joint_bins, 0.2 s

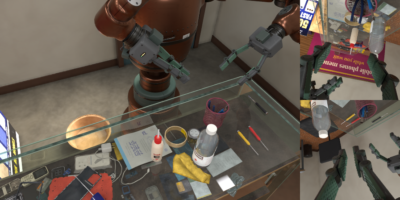R joints 140 10 130 84 -82 -104 -108, 641 -237 327, 39 67 -63, -86 50 0, 17. L joints 92 60 -77 85 -39 51 124, 630 -12 253, 8 -80 -59, 100 9 2, 85. Torso joints 362. Camera 1122 -583 814, -62 31 -72, 42 91 3

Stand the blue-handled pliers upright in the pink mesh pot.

128 128 128 128 128 128 128 31 127 128 129 127 130 129 126 156 128
